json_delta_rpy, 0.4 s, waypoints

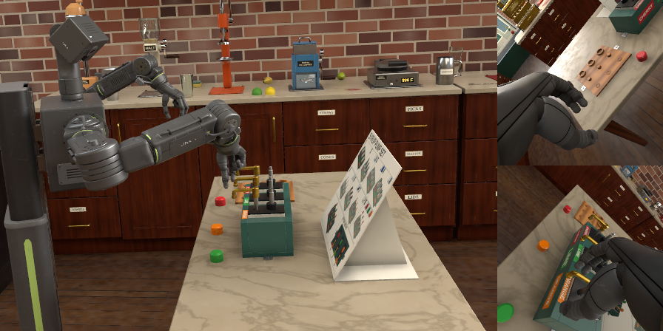R 396 -365 999, 1 0 -100, 41 91 0, 47, tips 12 9 104, 20 69 105, 5 69 105, -8 34 55, -18 33 50. L 391 332 1052, 1 0 -100, -85 52 0, 33, tips 12 -17 105, 20 -62 105, 5 -62 105, -8 -34 55, -18 -33 50. Base. Camera 19 -1919 1448, 26 93 -25, 96 -28 -5

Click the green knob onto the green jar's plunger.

{"right": {"position": {"x": -42.5, "y": -20.2, "z": -57.9}, "rotation": {"roll": 0.1, "pitch": 0.8, "yaw": -3.8}, "thumb": {"thumb_x": 0.1, "thumb_y": 0.6, "thumb_z": 0.3}, "index": {"index_x": 0.0, "index_y": -0.3, "index_z": 0.5}, "middle": {"middle_x": -0.1, "middle_y": -0.7, "middle_z": -0.2}, "ring": {"ring_x": 0.0, "ring_y": 0.0, "ring_z": -0.3}, "little": {"little_x": -0.3, "little_y": 0.2, "little_z": -0.6}}, "left": {"position": {"x": 0.4, "y": 0.1, "z": -0.3}, "thumb": {"thumb_x": 0.1, "thumb_y": 0.1, "thumb_z": 0.0}, "ring": {"ring_x": -0.1, "ring_y": 0.0, "ring_z": -0.6}, "little": {"little_x": 0.6, "little_y": -0.1, "little_z": -0.7}}, "base": {"forward": 0.0, "left": 0.2, "turn_left": 0.0}}
